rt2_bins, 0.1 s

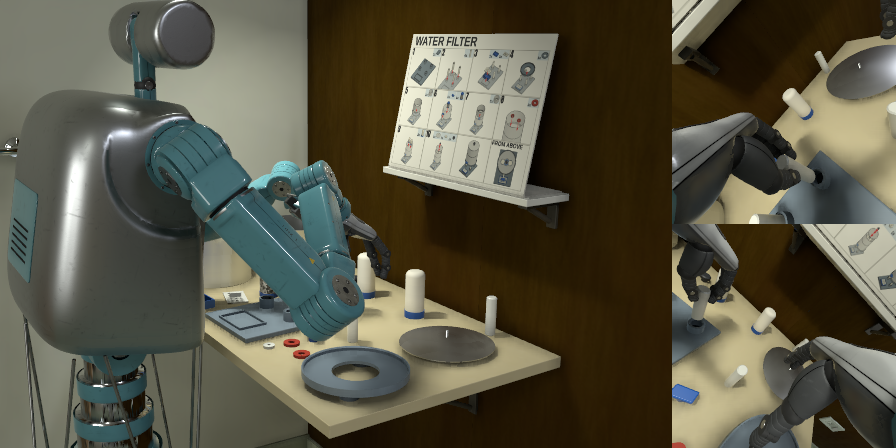R 450 -144 164, 0 0 -100, 100 0 0, 96, tips 15 -12 123, 21 106 124, 4 106 125. L 522 64 123, 0 0 -100, -99 15 0, 14, tips 15 -30 125, 24 -57 126, 7 -60 125. Base. Camera -384 -1378 618, 52 82 -23, 84 -54 1

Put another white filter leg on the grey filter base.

0 128 128 128 128 128 128 0 128 128 128 128 128 128 128 128 128 128 128 127 128 128 128 255 128 128 128 128 128 128 128 128 128 128 128 128
